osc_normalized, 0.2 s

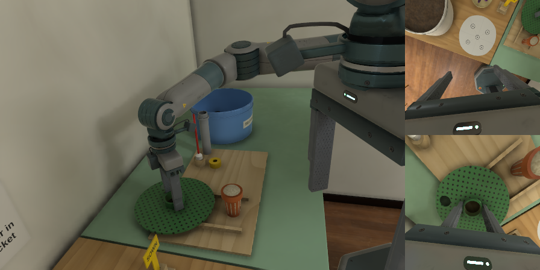R 754 -194 40, 0 0 -100, -26 96 0, 57. L 558 240 316, 0 0 -100, 0 -100 0, 128. Base. Camera 749 455 574, -13 -87 -47, -97 20 -10

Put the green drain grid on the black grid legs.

[0.003, -0.004, 0.199, 0.000, 0.000, 0.000, 0.26, 0.001, -0.002, 0.000, 0.000, 0.000, 0.000, -1.00, 0.000, 0.000, 0.000]
